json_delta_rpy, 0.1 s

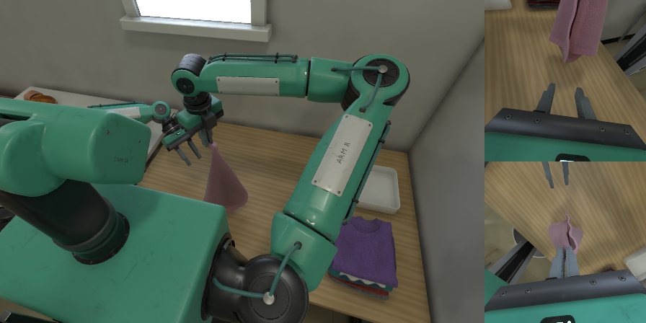R 422 9 357, 0 -1 -100, 86 -51 1, 4. L 501 130 152, -39 -66 -64, -87 50 1, 37. Base. Camera -28 -255 871, 60 22 -77, 28 -96 -5

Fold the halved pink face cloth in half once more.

{"right": {"grip": 0.00}, "left": {"position": {"x": -3.8, "y": -6.5, "z": -1.0}, "rotation": {"roll": 0.0, "pitch": 0.0, "yaw": 0.2}, "grip": 0.32}}
